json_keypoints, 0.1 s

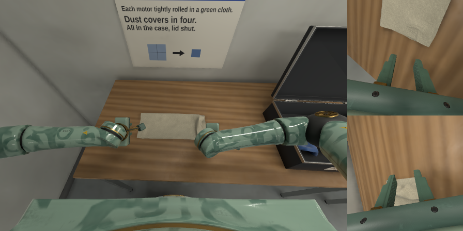R 402 -190 86, 54 -38 -75, -81 -1 -58, 33. L 427 211 84, 57 6 -82, -82 -1 -57, 33. Base. Head 0 54. Camera 118 0 627, 58 0 -81, 0 -100 0
{"right": {"points": [336.9, -144.8, 175.7, 423.3, -189.8, 100.8, 380.3, -190.5, 70.2]}, "left": {"points": [358.8, 203.8, 182.6, 405.4, 210.7, 69.2, 448.8, 211.0, 99.3]}, "base": [0.0, 0.0, 0.000], "head": [0.002, 0.949]}

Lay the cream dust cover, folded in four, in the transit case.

{"right": {"points": [337.2, -145.3, 181.7, 422.9, -190.7, 106.3, 379.6, -191.5, 76.1]}, "left": {"points": [359.9, 204.3, 189.1, 404.1, 211.3, 74.7, 448.1, 211.7, 104.0]}}
